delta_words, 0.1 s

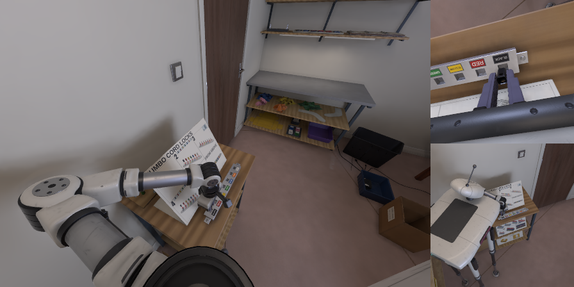R -22 620 294, -1 100 0, -47 0 -88, 16. Base. Camera 678, 0 66 75, 100 0 0

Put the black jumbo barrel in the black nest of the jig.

R right 1 near 3 close 16 B500500500
